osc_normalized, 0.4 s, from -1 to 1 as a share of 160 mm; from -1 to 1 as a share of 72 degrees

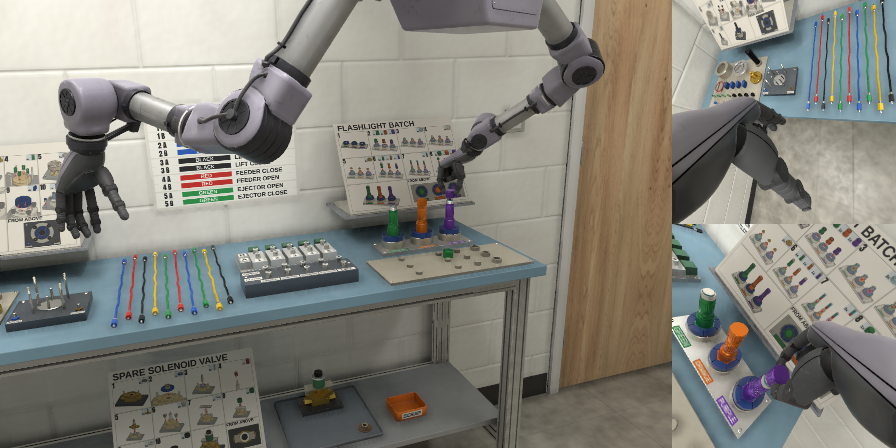R 295 -551 1025, 0 0 -100, 98 -18 0, 13, tips 14 27 124, 22 66 125, 5 45 63, -12 42 56, -28 39 52. L 492 451 1140, -37 -5 -93, -93 -7 37, 96, tips 15 12 123, 26 -105 124, 5 -106 125, -16 -106 122, -40 -102 103. Base. Camera -441 945 1402, 60 -75 -28, -79 -61 -3

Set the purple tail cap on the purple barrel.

[-0.006, 0.017, -0.032, 0.007, -0.001, 0.001, 1.00, 0.000, 0.000, 0.000, 0.000, 0.000, 0.000, 0.000, 0.000, 0.000, 0.000, 0.000, 0.000, 0.000, 0.000, 0.000, 0.000, 0.000, 0.000, 0.000, 0.000, 0.000, -1.00, 0.000, 0.000, 0.000, 0.000, 0.000, 0.000, 0.000, 0.000, 0.000, 0.000, 0.000, 0.000, 0.000, 0.000, 0.000, 0.000, 0.000, 0.000]
